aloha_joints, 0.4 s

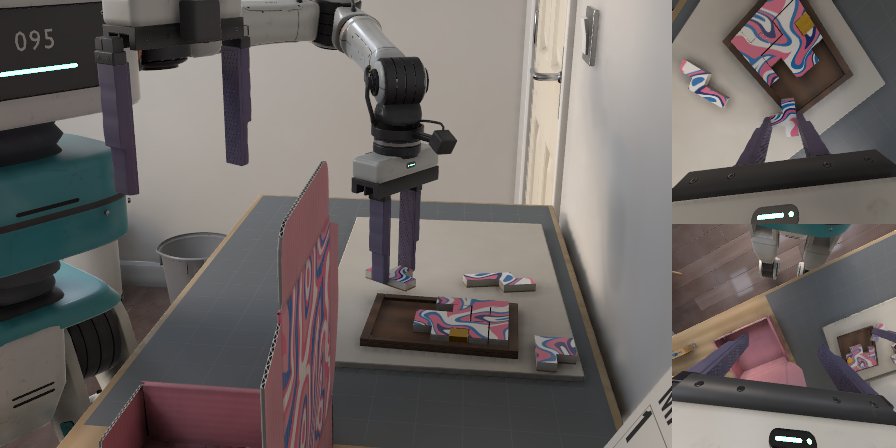R joints 114 11 -86 95 -66 96 -94, 372 13 282, 0 0 -100, 0 100 0, 128. L joints 94 83 -106 119 -95 80 34, 353 386 57, -1 0 -100, -5 -100 0, 46. Torso joints 348. Base. Camera 1004 -509 491, -61 72 -32, 77 64 0
[1.647, 1.446, -1.847, 2.079, -1.654, 1.399, 0.590, 0.36, 1.989, 0.197, -1.499, 1.652, -1.149, 1.684, -1.648, 1.00, 0.348, 0.000, 0.000, 0.000]

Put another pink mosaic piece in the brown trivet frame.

[1.653, 1.086, -1.878, 1.915, -1.611, 1.340, 1.284, 0.32, 1.989, 0.198, -1.500, 1.652, -1.147, 1.683, -1.648, 1.00, 0.348, 0.000, 0.000, 0.000]
